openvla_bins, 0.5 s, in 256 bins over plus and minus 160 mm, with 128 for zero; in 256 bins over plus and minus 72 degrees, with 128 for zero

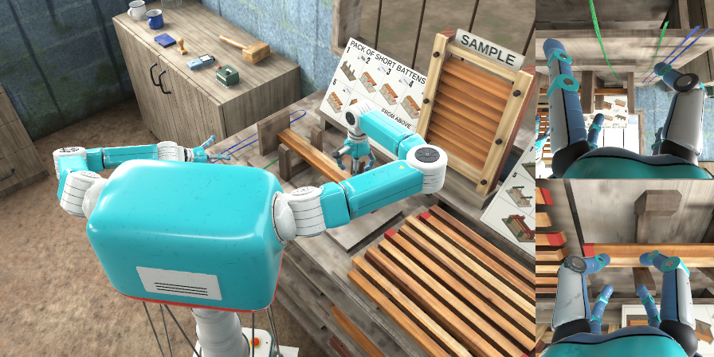R 278 -36 1536, 6 70 71, 13 -72 69, 57, tips 0 -35 123, 35 0 123, 0 35 123, -35 0 123. L -182 -59 1707, 65 9 75, -75 20 63, 100, tips 0 57 123, 90 0 114, 0 -57 123, -90 0 114. Base. Camera 2093, -6 -70 -71

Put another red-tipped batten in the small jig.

186 205 70 128 128 128 115 128 128 128 128 128 128 128 128 128 128 128 128 128 128 128 128 128 128 202 128 128 128 128 128 128 128 128 128 128 128 128 128 128 128
